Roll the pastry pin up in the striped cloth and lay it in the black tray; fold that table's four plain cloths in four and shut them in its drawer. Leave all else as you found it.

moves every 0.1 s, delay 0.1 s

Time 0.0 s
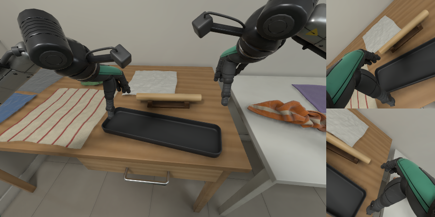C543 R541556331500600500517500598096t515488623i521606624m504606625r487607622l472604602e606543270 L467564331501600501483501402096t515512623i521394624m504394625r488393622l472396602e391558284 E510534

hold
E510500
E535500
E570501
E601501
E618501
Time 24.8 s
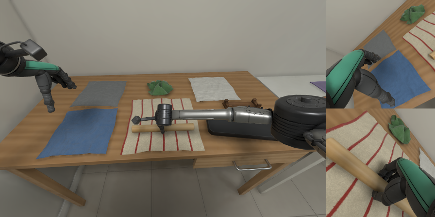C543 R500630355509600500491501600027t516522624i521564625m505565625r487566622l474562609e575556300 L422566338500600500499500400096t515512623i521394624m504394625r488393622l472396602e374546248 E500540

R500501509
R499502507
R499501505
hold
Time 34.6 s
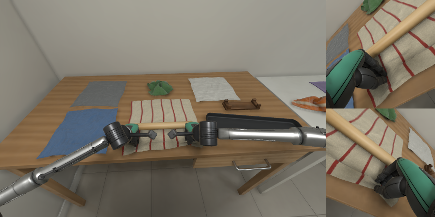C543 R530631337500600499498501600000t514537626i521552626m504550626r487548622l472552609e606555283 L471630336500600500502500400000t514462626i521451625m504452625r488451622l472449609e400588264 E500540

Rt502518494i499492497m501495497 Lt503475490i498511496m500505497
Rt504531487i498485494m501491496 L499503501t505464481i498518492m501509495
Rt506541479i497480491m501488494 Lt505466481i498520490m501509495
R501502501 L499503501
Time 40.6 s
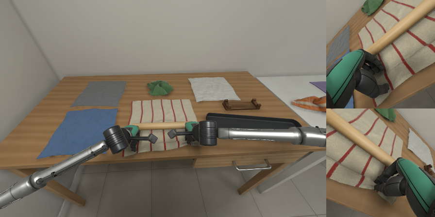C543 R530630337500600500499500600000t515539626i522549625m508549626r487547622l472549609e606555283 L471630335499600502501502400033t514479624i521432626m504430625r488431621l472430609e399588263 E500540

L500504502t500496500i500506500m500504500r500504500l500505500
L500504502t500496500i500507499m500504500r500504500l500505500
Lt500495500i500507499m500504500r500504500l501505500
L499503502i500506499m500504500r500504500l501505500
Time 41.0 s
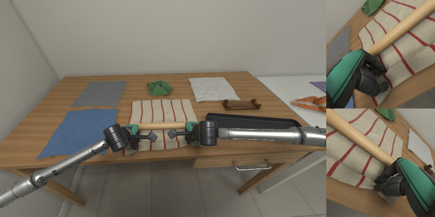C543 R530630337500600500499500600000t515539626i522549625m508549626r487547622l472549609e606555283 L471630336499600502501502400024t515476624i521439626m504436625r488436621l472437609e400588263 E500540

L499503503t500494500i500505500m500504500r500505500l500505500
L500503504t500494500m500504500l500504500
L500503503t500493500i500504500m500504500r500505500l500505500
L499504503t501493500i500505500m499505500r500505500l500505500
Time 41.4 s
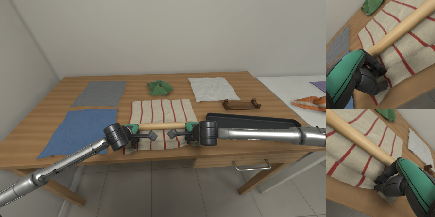C543 R530630337500600500499500600000t515539626i522549625m508549626r487547622l472549609e606555283 L471630336499600501501501400015t514473625i521445625m505441625r488442621l472443609e400588263 E500540

L499504504t501492499i500505500m499505500r500505500l500505500
L499503503t501491499i500505499m500505500r500505500l500505500
Lt501491499i500505499m500505500r500505500l500504500
Lm500505500r500505500
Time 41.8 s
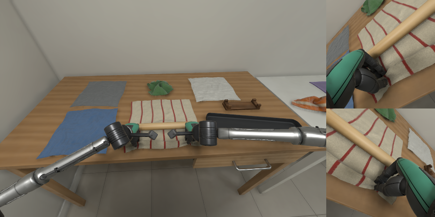C543 R530630337500600500499500600000t515539626i522549625m508549626r487547622l472549609e606555283 L471630337499600501501501400002t514466625i521450625m504447625r488448622l472449609e400588264 E500540

L499503501t501493500m500505500r500504500
Lt501493500m500505500r500503500
L499504501t501495499m500501500
Lt502481494i499510496m501505498
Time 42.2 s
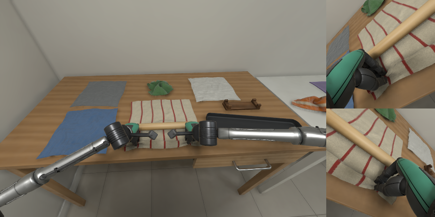C543 R530630337500600500499500600000t515539626i522549625m508549626r487547622l472549609e606555283 L471630337500600502501502400000t515464626i521450625m504452626r488453622l472451609e400588264 E500540

Lt504469486i498517492m501508495
Lt505461480i497521489m501511494
hold
hold
hold
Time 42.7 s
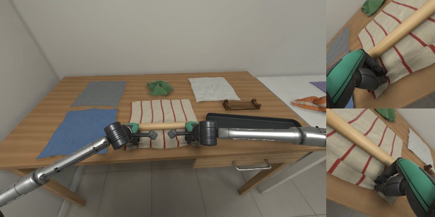C543 R530630337500600500498500600000t515539626i522549625m508549626r487547622l472549609e606555283 L471630337500600502501502400000t515462625i521450625m506452626r488453622l472451609e400588264 E500540

R501501501 L499502501
R501499502 L499500502
R500496503 L500497503
R500492504 L500493503
R500489504 L500489504
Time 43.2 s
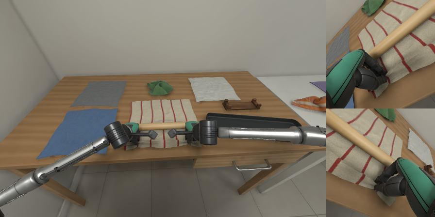C543 R530629337500600499499501600000t515539626i522549625m508549626r487547622l472549609e606554282 L471629338499600501501501400000t515462625i521450625m506452626r488453622l472451609e400588264 E500540

R500487505 L499488504
R500487507 L499487506
R500487509499500500500 L499487508499499500500
R500488511497500501500 L500487510497499500500
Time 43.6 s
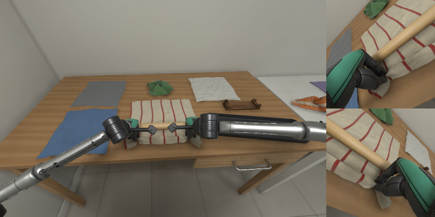C543 R530624340501600499499501600000t515539626i522549625m508549626r487547622l472549609e607552283 L471624340499600502501502400000t515462625i521450625m506452626r488453622l472451609e401587266 E500540

R500488513496500500500 L500489511496500500500
R500489514496500500500 L500489513496500500500
R499490514497500500500 L499490513495499500500
R500491514497500500500 L500491513495499499500
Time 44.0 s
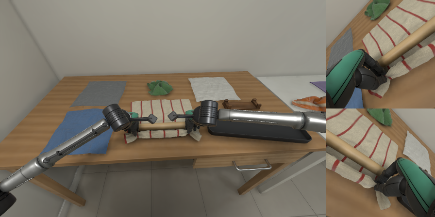C543 R530620345500600494499506600000t515539626i522549625m508549626r487547622l472549609e605549285 L471619344499600496502496400000t515462625i521450625m506452626r488453622l472451609e404586272 E500540

R500492515496500500500 L500492514496500500500
R500494516495500500500 L500494515496500500500
R500496516495500500500 L499496516495500500500
R500497516495500500500 L499497516494500500500
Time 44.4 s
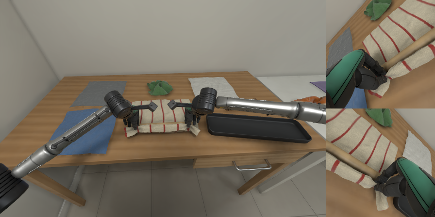C543 R530617351500599488499512599000t515539626i522549625m508549626r487547622l472549609e602547288 L471616350500599489502489401000t515462625i521450625m506452626r488453622l472451609e408584277 E500540

R500498515495500500500 L499497515495500500500
R500498513496500500500 L499498512496500500500
R500498510497500500500 L499499509497500500500
R500498507498500500500 L499499507498500500500
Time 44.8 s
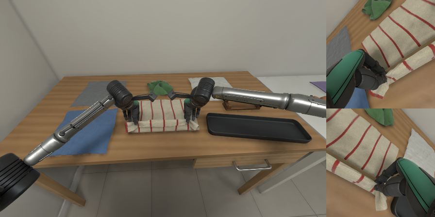C543 R530616357500598481499519598000t515539626i522550625m508549626r487547622l472549609e598547291 L471616356500598481502481402000t515462625i521450626m506452626r488453622l472451609e412583282 E500540

R500499505498500500500 L500499505
hold
L500500501500500500500
hold
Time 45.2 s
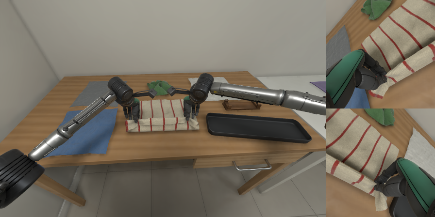C543 R530616359500598479499521598000t515540626i522550625m508549627r487547622l472549609e597547292 L471615357500598480502480402000t515462625i521450626m506452626r488453622l472451609e413582283 E500540

hold
hold
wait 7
R500500501 L499500501499500500500
R500501503499500500500 L499500503
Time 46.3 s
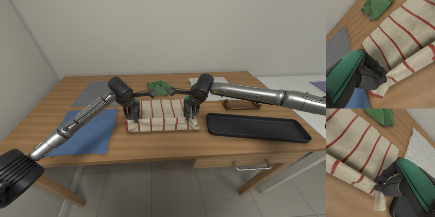C543 R530616359500598479499521598000t515540626i522550625m508549627r487547622l472549609e597547292 L470616358500598479502479402000t515462625i521450626m506452626r488453622l472451609e413582283 E500540

R500502505 L500501505498500500500
R500502506498500500500 L500502506498500500500
R500503508497500499500 L500503507498500500500
R500504509497500499500 L500504509497500500500
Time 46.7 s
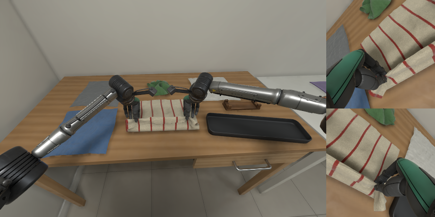C543 R530617361500597476499524597000t515540626i522550625m508549627r487547622l472549609e594547294 L470616360500597477502477403000t515462625i521450626m506452626r488453622l472451609e415582285 E500540

R500504510497500500500 L499504510496500499500
R500505512497500500500 L499504511496500499500
R500505512497500500500 L499505511497500500500
R499506511497500500500 L499505511497500500500
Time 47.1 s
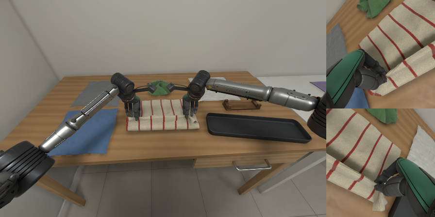C543 R530619366500596471499529596000t515540626i522550625m508549627r487547622l472549609e589549296 L470618364501596471502471404000t515462625i521450626m506452626r488453622l472451609e419580288 E500540

R500506510497500500500 L500506510497500500500
R500507509497500500500 L500507509497500500500
R500508508497500500500 L500508509497500500500
R500509508 L499509508498500500500
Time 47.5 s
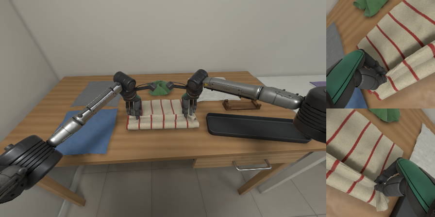C543 R530622370500594467499533594000t515540626i522550625m508550627r487547622l472549609e584550298 L470621368501594466502466406000t515462625i522450626m506452626r488453622l472451609e424579291 E500540

R500509508498499499500 L499508507498500500500
R500508507498500499500 L499507507498500500500
R500506505498500500500 L499506506
R500505504 L500506505499500500500
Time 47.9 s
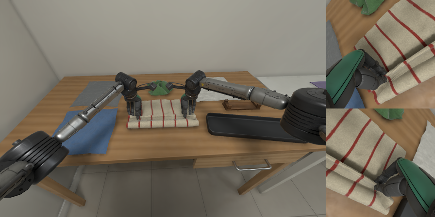C543 R530625372501593464498536593000t515540626i522550626m508550627r487547622l472549609e579552300 L470625371501593464502463407000t515462625i522450626m506452626r488453622l472451609e427578292 E500540

R500504504499500500500 L500504503
R500503503 L500502502499500500500
L500501501
hold
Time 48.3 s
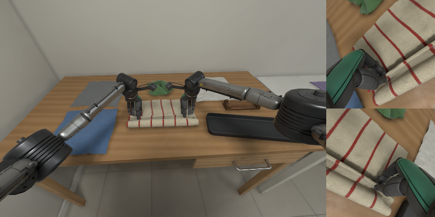C543 R530627374501593463498537593000t515540626i522550626m508550627r487547622l472549609e577553300 L470626372501593462502462407000t515462625i522450626m506452626r488453622l472451609e428577293 E500540

hold
hold
R500501501 L500501501
R500503502 L499503502
R500504502 L500503502
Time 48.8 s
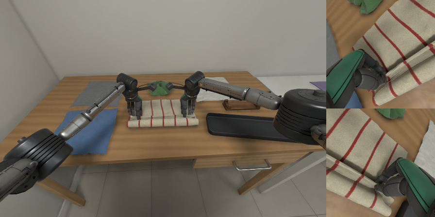C543 R530627374501593463499537593000t515540626i522550626m508550627r487547622l472549609e577553301 L470627373501593462502462407000t515462625i522450626m506452626r488453622l472451609e429577294 E500540

R500504502 L500504502
R500504502 L500504502
R500503502 L499503502
hold
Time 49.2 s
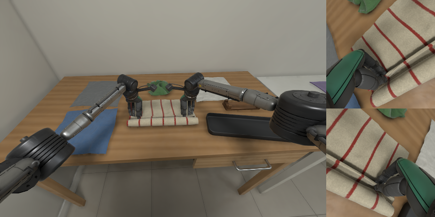C543 R529629375501593463498537593000t515540626i522550626m508550627r487547622l472549609e575554301 L470628374501593462502462407000t515462625i522450626m506452626r488453622l472451609e430577294 E500540

R501500500
L500500500
hold
R500500500t504539480 Li497522489
R500500501t503528487i497488494m497493495r500504500l499504500 L500500501t503473488i498514494m499504496r500495500l499496501
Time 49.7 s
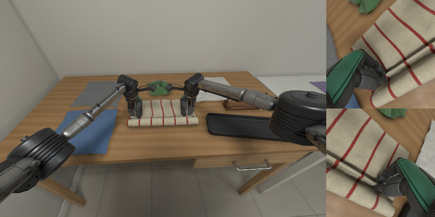C543 R530629375501593463498537593000t515540626i522550626m508550627r487547622l472549609e575554301 L470629374501593462502462407000t515462625i522450626m506452626r488453622l472451609e430577294 E500540

R500500503t501507496i499505500m497504498r500508500l499512501 L500500503t501493496i499498499m499492499r500489500l499490501
R500500503t500491499i500508499m497513499r499519502l499518501 L500500503t500508500i499489500m499489499r500485501l500485500
R500500503t501487500i501514500m498514500r500514500l500513500 L500499503t500512500i500485500m499486500r500491500
R500499503t500485500i501512499m498512500l501506499 L500499503t500513501i500487499m499487500r500492500
